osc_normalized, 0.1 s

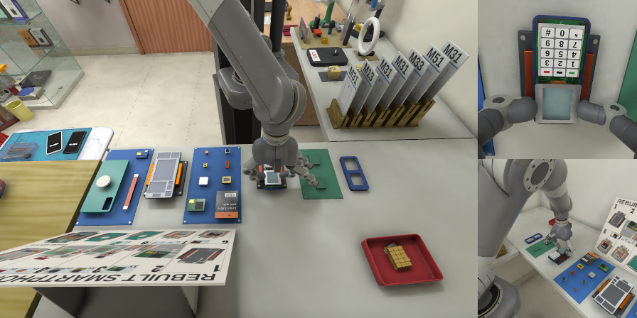R 485 -92 39, 3 4 -100, 32 95 5, 39, tips 0 -33 158, 30 116 165, 0 30 160, -30 116 164. Base. Camera 777 -278 586, -57 17 -80, 33 94 -4

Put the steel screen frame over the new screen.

[0.000, 0.000, 0.004, 0.000, 0.000, 0.000, 0.51, 0.000, 0.000, 0.000, 0.000, -0.009, 0.011, 0.000, 0.008, 0.005, 0.000, 0.000, 0.000, 0.000, 0.000, 0.000]
